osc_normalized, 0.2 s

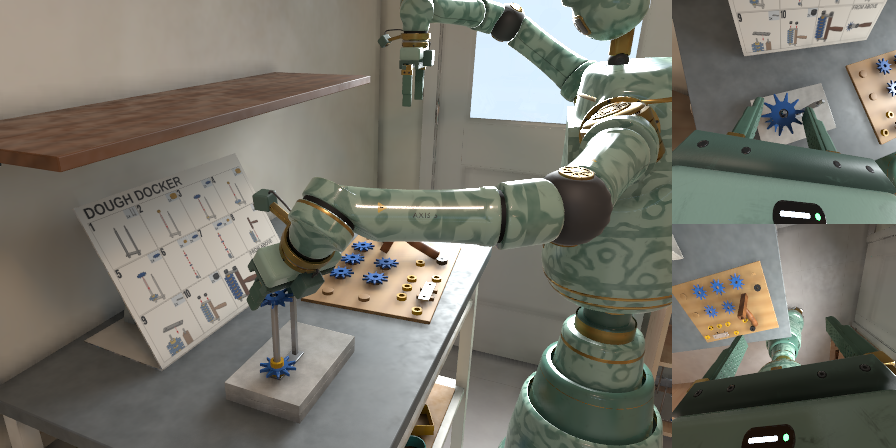R 495 -120 361, 0 0 -100, 0 -100 0, 110. L 519 598 175, 55 -32 -77, -51 -86 -1, 55. Base. Camera 179 1216 552, 34 -87 -36, -93 -36 -1

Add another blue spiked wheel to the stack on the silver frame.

[0.000, 0.000, 0.000, 0.000, 0.000, 0.000, -1.00, 0.001, -0.003, -0.030, 0.000, 0.000, 0.000, 0.15, 0.000, 0.000, 0.000]
